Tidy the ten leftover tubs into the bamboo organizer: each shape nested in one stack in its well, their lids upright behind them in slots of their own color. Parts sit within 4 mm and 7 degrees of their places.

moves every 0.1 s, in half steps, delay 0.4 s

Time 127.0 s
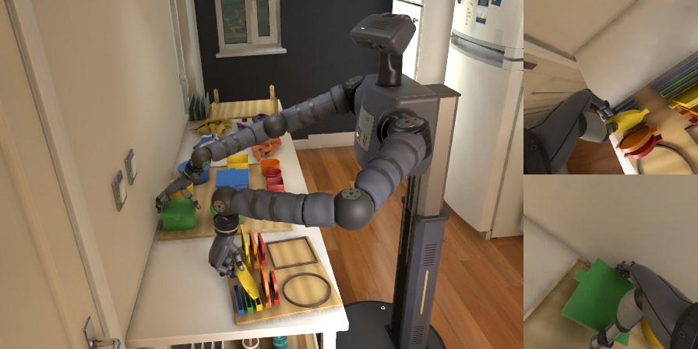C527 R411710599500600500400500494096t515475615i521618616m504620617r488619614l472614595e504649642 L473693488552585507583447519000t515460623i524448625m506448625r490457556l478458551e542632460

Rt501506501i500497500m500503497r500499500l499504497
hold
Rt500508503i500495503m499500500r500497501l500502499
Rt499507502i500494503m500498501r500497501
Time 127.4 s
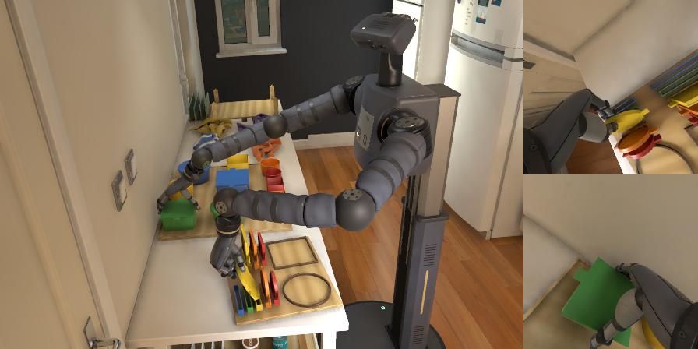C527 R411710599500600500400500494096t515476618i521616619m504611623r488612619l472605602e504649642 L473694489552585507583447519000t515460623i524448625m506448625r490457556l478458551e543633460

Rt499507503i500492504m500497502
Rt499508503
Rt498508503i500491504m500497501r500496501l500499501
Rt499510503i500490504
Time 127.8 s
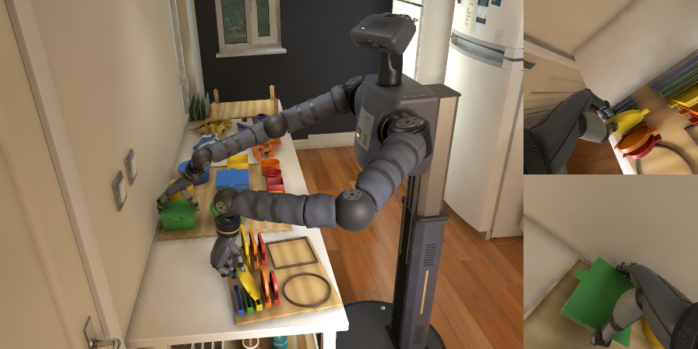C527 R411710599499600500400499494096t516480618i521615618m504613621r487613619l472606601e504650642 L473694489552585507583448519000t515460623i524448625m506448625r490457556l478458551e543633460

Rt499511503
Rt499512504i500489504
Rt498513503m500497500
R500504506t498514504i499488505m500496501r501496501
R499504525 L500500500
R497506548501502498500t498515504i499486505m500495501e503496533 L498498499
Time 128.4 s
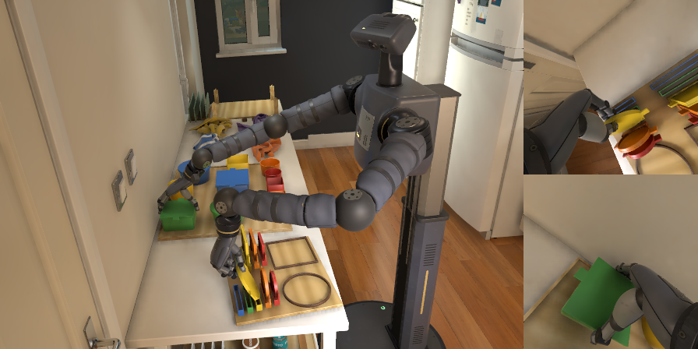C527 R411710599499600500400499494096t516481619i521615619m504611622r487612619l472606601e504650642 L473694489552585507583448519000t515460623i524448625m506448625r490457556l478458551e543633460

R495506564 L496498500498500506500
R495508571t498517504i500484505m500494501 L495498502497500514500
R495508566t498518504r500495502 L501498503494498521500
R494510555t498519504 L513496500493496530500
R492508533500502500500t497520504i499484505m500494501 L520492503492498533500
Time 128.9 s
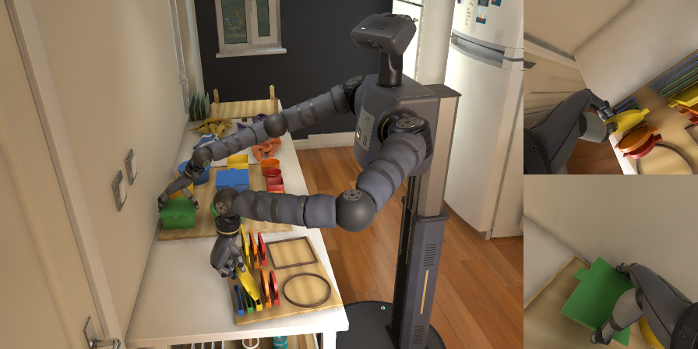C527 R411710603499600500400499494096t516482619i521616619m504611622r488613618l472606601e504649646 L473694488552585507583447519000t515460623i524448625m506448625r490457556l478458551e543633460

R488508515501502503500t497521505i499483506m500493502r500493502 L524492505494498534500
R489506507501500509500 L526494505494498532500
R494502504501500515500t498523505i500483506 L524494505496500528500
R496500505499502519500t499525505m500493501 L521498506495500526500
